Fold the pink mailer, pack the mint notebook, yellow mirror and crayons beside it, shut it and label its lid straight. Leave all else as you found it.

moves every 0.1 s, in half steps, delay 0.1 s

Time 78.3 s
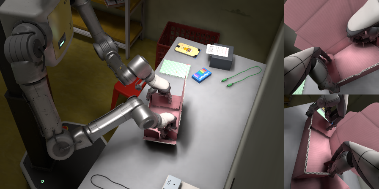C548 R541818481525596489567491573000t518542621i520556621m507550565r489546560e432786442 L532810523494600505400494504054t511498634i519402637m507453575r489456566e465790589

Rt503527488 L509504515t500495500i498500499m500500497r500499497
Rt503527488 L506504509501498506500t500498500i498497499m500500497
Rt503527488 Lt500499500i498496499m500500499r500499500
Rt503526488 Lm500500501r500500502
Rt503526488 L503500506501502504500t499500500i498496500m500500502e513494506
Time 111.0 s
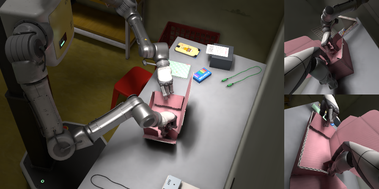C548 R541816482525596489567491573000t519544622i520557623m507549567r489546560e433785442 L540814529521589460495542591015t516472622i520429620m507453565r489454560e486763646

Rt501524488 Li500505498m500501506
Rt501524488 Li500504498
Rt501524488 L494532499i500503498
Rt501524488
Rt501524488 Li500502498m500501507
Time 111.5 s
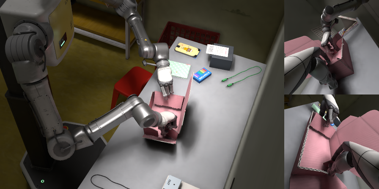C548 R541816482525596489568491573000t519544622i520557623m507549567r489546560e433785442 L540814529521589460495542591015t516472622i519429620m507453565r489454560e486763645

Rt501524488 Li500502499
Rt501524488 Lm500500508
Rt501524488
Rt501524488 Li500502500m500500508
Rt501524488 Li499499502m500500510r500501502
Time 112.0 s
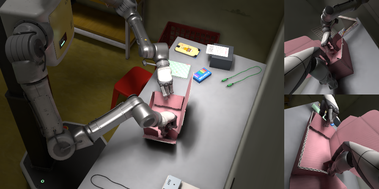C548 R541816482525596489568491573000t519544622i520557623m507549567r489546560e433785442 L540814529521589460495542591015t516472622i519428620m507452566r489454560e486763646

Rt501524488 L495532495t500497500i498496503m500500516r500503511
Rt501524488 L494532491t500496500i498496503m500500514
Rt501524488 L496534489t501496500
Rt501524488i505477482 L496534487t501496500m499499509
Rt501524488 L495536485t501496500
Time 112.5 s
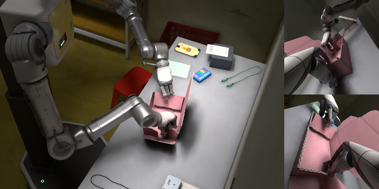C548 R541816482525596488568492573000t518544623i520557623m507549567r489546560e433785442 L539814530522589459495543590013t517467622i517423624m508454572r489457571e485763646

Rt501524488 Lt501496500m499499509
Rt501524487 L495536485t500499500i500502500
Rt501524487 Lt500496499i501505499m500499507r500500499
Rt501524487 Lt500493498i501508498m500499503r500500497
Rt501524487 Lt500492498i501508498m500498501
